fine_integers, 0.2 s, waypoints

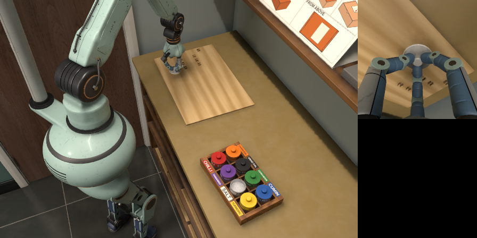R 484 10 74, 1 0 -100, 36 93 1, 12, tips 0 -14 146, 13 7 146, -11 7 146. Base. Camera -447 -759 1090, 51 42 -75, 60 -80 -4
48424,1010,7367,5733,30799,97,1175,0,-1357,14564,1273,747,14573,-1145,676,14585,0,0,0

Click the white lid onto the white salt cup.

40235,-11397,8367,5821,30929,-9,39,0,374,13630,-968,-522,13034,1096,-595,13041,25,8,8
